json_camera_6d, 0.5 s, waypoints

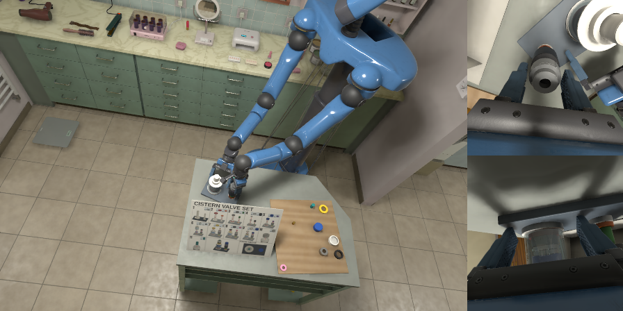R -79 142 1588, -37 91 17, 91 39 -10, 94. L 8 155 1476, -14 54 83, -33 -81 48, 54. Base. Camera 2287, 15 -54 -83
{"right": {"position": [-0.079, 0.142, 1.588], "rotation": [0.155, -0.119, 0.981, 0.914, 0.393, -0.097], "gripper": 0.094}, "left": {"position": [0.008, 0.155, 1.476], "rotation": [-0.933, 0.203, -0.297, -0.329, -0.814, 0.478], "gripper": 0.054}, "base": [0.000, 0.000, 0.000]}

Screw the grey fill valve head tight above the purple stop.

{"right": {"position": [-0.080, 0.147, 1.599], "rotation": [0.164, -0.141, 0.976, 0.915, 0.392, -0.096], "gripper": 0.094}, "left": {"position": [0.007, 0.158, 1.477], "rotation": [-0.929, 0.212, -0.302, -0.340, -0.812, 0.475], "gripper": 0.048}, "base": [0.000, 0.000, 0.000]}
